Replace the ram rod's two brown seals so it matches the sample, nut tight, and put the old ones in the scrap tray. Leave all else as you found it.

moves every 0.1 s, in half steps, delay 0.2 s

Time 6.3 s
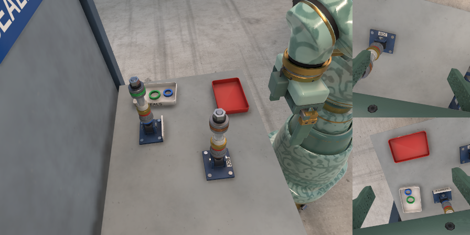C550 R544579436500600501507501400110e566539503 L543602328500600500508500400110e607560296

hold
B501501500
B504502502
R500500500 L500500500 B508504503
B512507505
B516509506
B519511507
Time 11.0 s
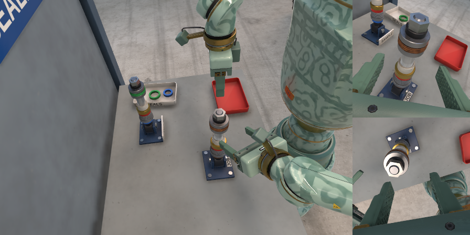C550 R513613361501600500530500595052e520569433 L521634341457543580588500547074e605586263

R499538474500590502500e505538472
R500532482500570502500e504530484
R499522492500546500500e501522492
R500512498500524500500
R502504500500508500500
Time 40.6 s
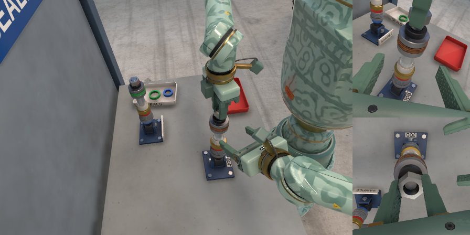C550 R513626356500600500533500406029e524564428 L521633341457542580588500547074e605586264

R492466503 L495498514
R479468510500502502500 L487498527e476508504
R454482521497506506500 L475496548
R430504533497508508500 L468496563
R419534546497510508500 L468496561e436498514
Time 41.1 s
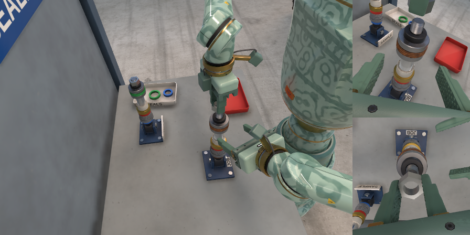C550 R509620357498600500532500405029e524561430 L519633345457542580588500547074e598587264

R420560552499510506500 L475496546e450498513
R434580552500508504500 L487498525
R451592549500506502500 L495498510500498500460
R463602547500506502500 L500498502500498500460
R472604543500508500500e485570529 L502498500500500500460
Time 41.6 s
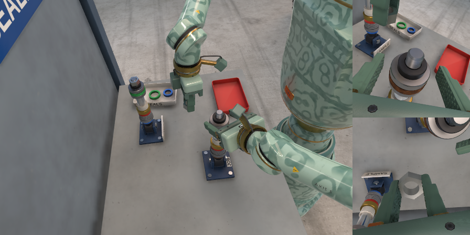C550 R488637372494600499524500403029e518571439 L512633358457542580588500548072e587586267

R482610542500506498500 L502500500500500500490
R490612539500506496500 L502500500500500502490
R494614536500506496500 L502500500500500500490
R499614532500504496500
R503610528500504496500
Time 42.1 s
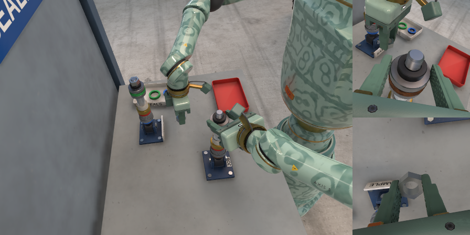C550 R483665382496600499518500402029e515591445 L512633358456542579588500548054e587586267

R504604522500504496500
R505588513
R503568506500502500500
R502548502500502500500
R502536500
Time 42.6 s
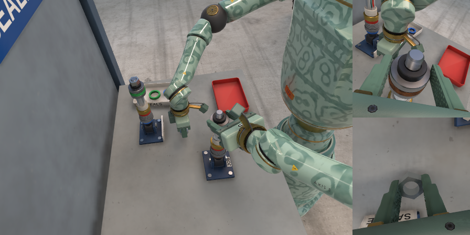C550 R484693388500600500515500401029e519608442 L512633358457542580588500548054e587585267

R500520500
R500508500500500500517
hold
hold
hold
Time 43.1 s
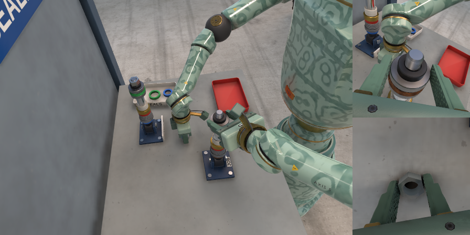C550 R484700388500600500514500401046e522611440 L512633358457542580588500548054e587585267

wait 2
R500490500 L500492500
R500476498498500500530 L500482500
R502458496494508499500 L502462500
R509444491488518495500 L502450500
R520432480477534488500 L502446500
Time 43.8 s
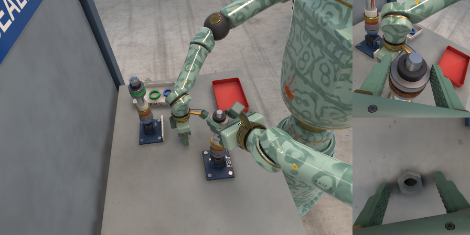C550 R484696388500600498512498401076e519608443 L512629358457543580588500548054e587583267

R533420467466550480500 L500446498
R542408460462560474500 L495454491502494502500
R547398456463564468500 L487460485502486502500
R550392459466562462500 L477466470500482500500
R550390463470560459500 L470476457500478500500
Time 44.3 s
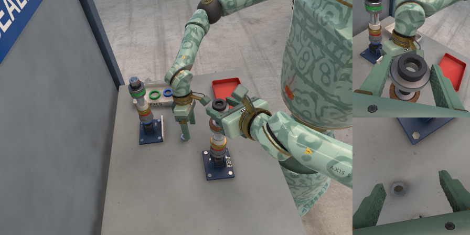C550 R494670377512592463456472415076e516602461 L510615355451542576584500554054e591576266

R550392465475558453500e506510543 L469496451500478500500
R550394467477554449500 L471516449500478500500
R543406470481548452500 L473540451500478500500
R535422471484542456500 L477560451500478500500
R527448475487532465500 L482574456500480500500
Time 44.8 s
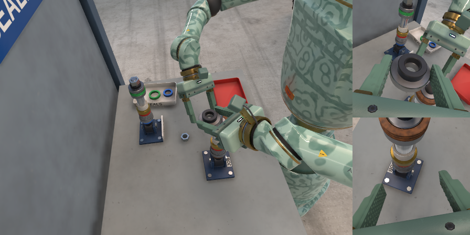C550 R507642368522574436412487455076e517603472 L502620341436542565571500570054e594574266

R516472482492520475500 L490580463500484500500
R507488489495510485500 L493584469500488500500e492538499
L495584473498490500500e496556498
L498584476500490500500e498560500
L502586478500490502500e496560504
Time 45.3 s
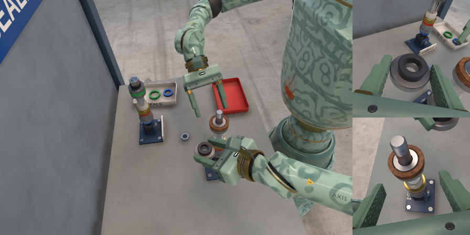C550 R510637365524567430405500468076e517606473 L499640333429542556562500578054e592583266

L502586484500492502500
L502586484500492500500
L503586486500494500500
L505586488500494500500
L507588491500494500500
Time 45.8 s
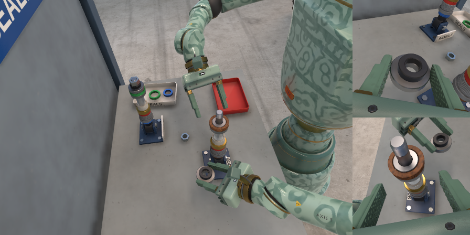C550 R510637365524567430405500468076e517606473 L499667327425542550556500583054e589598268

L505586492500494500500
L505580492498494500500e472538521
L505570494498494500500
L504558496500494500500
L502548498
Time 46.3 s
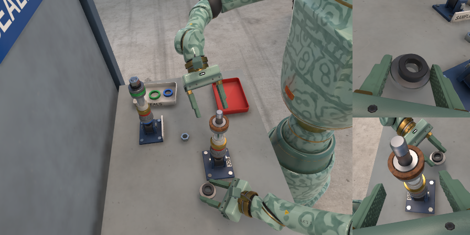C550 R510637365524567430405500467076e517606473 L500690326422542546551500586054e582610273

L502536500
L502524500
L502512500
L500504500500500500518
hold
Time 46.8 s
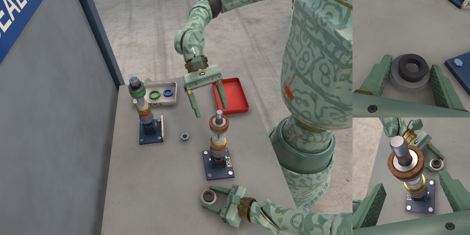C550 R510637365524567430405500467076e517606473 L500697325421542545550500587054e579615277

L502504500
hold
L502498500
L502488500
L500472500
L504450502502502502503
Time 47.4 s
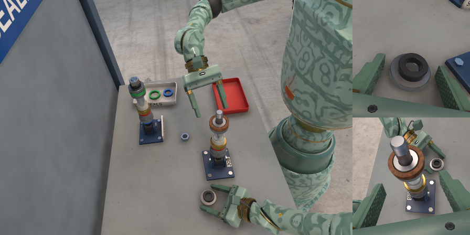C550 R510637365524567430405500467076e517606473 L501697326421542545550500587072e580615276

L514432505503506506500
L535418516509512513500
L553406529514518520500e543458472
L560398540516522522500
L555394548516526520500
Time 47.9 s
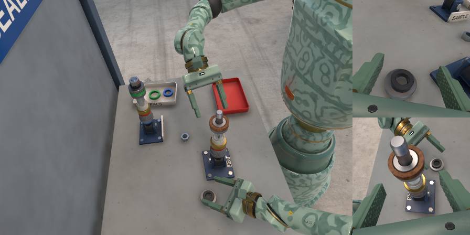C550 R510637365524567430405500467076e517606473 L506680328422534552555500583075e589605269

L547392553516528518500
L537390556517528516500
L525404555515528514500e492462495
L513422552513526511500e462454502
L500450540511520507500e453464507
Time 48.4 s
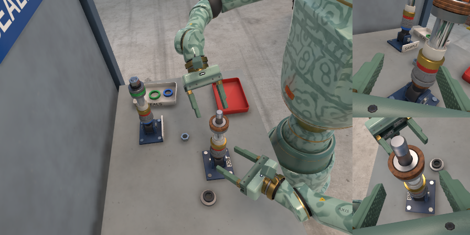C550 R510637365524567430405500467076e517606473 L519649343434512574575500566075e596595265

L495474528508512505500e461478508
L499490514504506502500e479494506
L500496504
hold
hold
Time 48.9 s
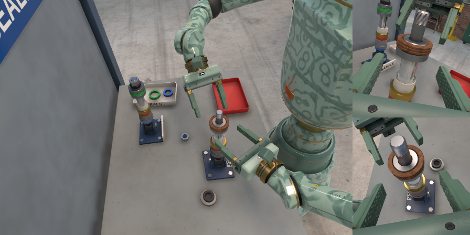C550 R510637365524567430405500467076e517606473 L518642349442505581581500558075e588590267

hold
hold
R505500490 L495498508
R510500481 L490498519
R515500467 L481500530
R518500458 L476500538
